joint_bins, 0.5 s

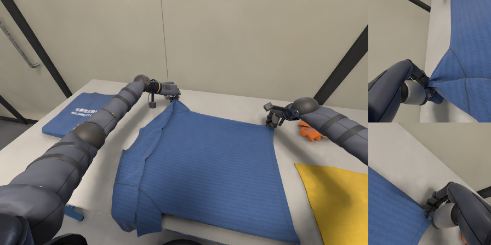R joints 72 43 -77 74 -124 55 -143, 693 -279 847, 0 0 -100, 100 1 0, 0, tips 15 46 121, 21 58 126, 4 56 125, -12 51 122, -28 53 109. L joints 62 26 -44 49 83 -50 -74, 771 212 869, 48 0 -88, -38 90 -20, 0, tips 14 -45 123, 16 -58 126, 3 -55 126, -13 -49 122, -28 -51 110. Torso joints 643. Base. Head 12 45. Camera 130 17 1357, 69 15 -71, 21 -98 0

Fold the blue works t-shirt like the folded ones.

131 110 129 86 141 118 102 0 128 128 128 128 128 128 128 128 128 128 128 128 128 128 128 132 110 138 95 136 145 87 0 128 128 128 128 128 128 128 128 128 128 128 128 128 128 128 128 128 128 128 128 128
